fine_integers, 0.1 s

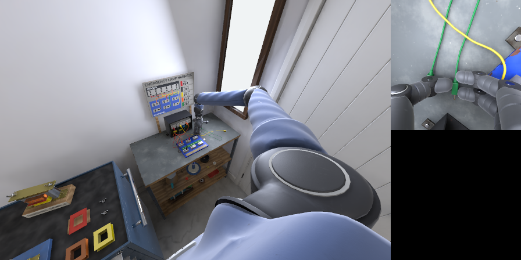R 791 -695 803, 6 -9 -99, -47 87 -11, 6, tips 0 -17 159, 15 9 160, -15 14 160. Base. Head -41 41. Camera 119 -65 1641, 56 -49 -67, -66 -75 0
79097,-69483,80309,-7645,30083,-1557,610,0,-1717,15865,1517,890,15986,-1517,1396,15957,0,0,0,-7183,7215

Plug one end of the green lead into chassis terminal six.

79116,-69365,80275,-7614,30091,-1569,69,0,-1364,15712,1517,772,15890,-1517,1231,15904,-9,-1,-4,-7175,7215
